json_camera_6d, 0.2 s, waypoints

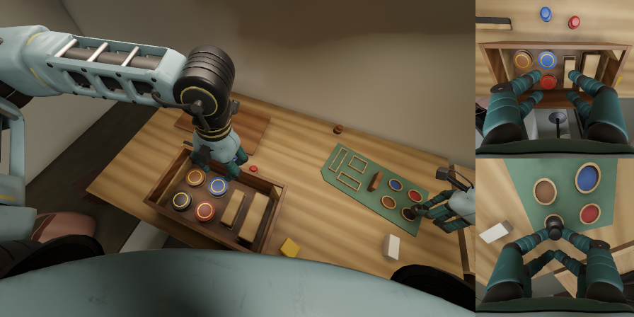R 502 145 478, 0 50 87, 80 -51 30, 14, tips 18 -15 130, 19 16 131, -19 6 128, -19 -7 128. L -39 17 425, 0 51 86, 91 35 -21, 38, tips 19 27 131, 19 -27 131, -19 -27 130, -19 27 131. Base. Camera 1352, 0 -50 -87
{"right": {"position": [0.502, 0.145, 0.478], "rotation": [-0.597, -0.696, 0.400, 0.802, -0.515, 0.302], "gripper": 0.014, "thumb": [0.018, -0.015, 0.130], "index": [0.019, 0.016, 0.131], "middle": [-0.019, 0.006, 0.128], "ring": [-0.019, -0.007, 0.128]}, "left": {"position": [-0.039, 0.017, 0.425], "rotation": [0.408, -0.789, 0.459, 0.913, 0.350, -0.210], "gripper": 0.038, "thumb": [0.019, 0.027, 0.131], "index": [0.019, -0.027, 0.131], "middle": [-0.019, -0.027, 0.130], "ring": [-0.019, 0.027, 0.131]}, "base": [0.000, 0.000, 0.000]}

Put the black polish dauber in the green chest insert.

{"right": {"position": [0.502, 0.151, 0.489], "rotation": [-0.597, -0.695, 0.401, 0.802, -0.516, 0.300], "gripper": 0.000, "thumb": [0.018, -0.007, 0.128], "index": [0.019, 0.003, 0.126], "middle": [-0.019, 0.002, 0.126], "ring": [-0.019, -0.003, 0.126]}, "left": {"position": [-0.040, 0.017, 0.425], "rotation": [0.408, -0.789, 0.459, 0.913, 0.348, -0.213], "gripper": 0.038, "thumb": [0.019, 0.026, 0.131], "index": [0.019, -0.026, 0.131], "middle": [-0.019, -0.028, 0.131], "ring": [-0.019, 0.026, 0.130]}, "base": [0.000, 0.000, 0.000]}
